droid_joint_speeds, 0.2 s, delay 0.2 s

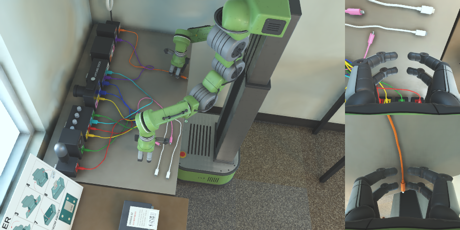R joints -36 -44 36 110 135 127 -78, 243 -77 17, 0 0 -100, -35 -94 0, 18, tips 18 -17 131, 18 17 131, -18 17 131, -18 -17 131. L joints 46 -18 46 84 121 147 -15, 329 451 74, 0 0 -100, 0 100 0, 18, tips 18 17 131, 18 -17 131, -18 -17 131, -18 17 131. Torso joints 709. Base. Camera 240 1101 1337, 0 -57 -82, -99 -11 8

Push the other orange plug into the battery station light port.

[0.01, 0.03, -0.05, -0.04, 0.05, -0.09, 0.05, 0.86, 0.000, 0.000, 0.000, 0.000, 0.000, 0.000, 0.000, 0.000, 0.000, 0.000, 0.000, 0.000, 0.00, 0.00, 0.00, 0.00, 0.00, 0.00, 0.00, 0.86, 0.000, 0.000, 0.000, 0.000, 0.000, 0.000, 0.000, 0.000, 0.000, 0.000, 0.000, 0.000, 0.000, 0.000, 0.000, 0.00]
